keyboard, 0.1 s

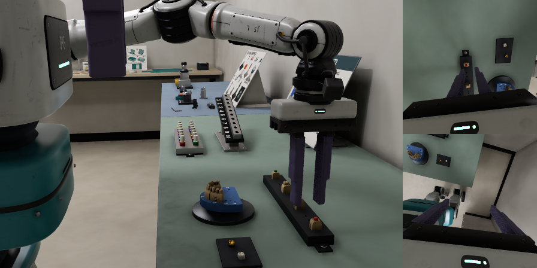R -78 14 352, 0 100 0, 17 0 -98, 128. L 176 265 638, -1 100 0, -98 -1 -17, 30. Base. Camera 336, 0 23 97, 100 2 0

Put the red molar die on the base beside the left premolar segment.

L> d3 f3 s1 e1
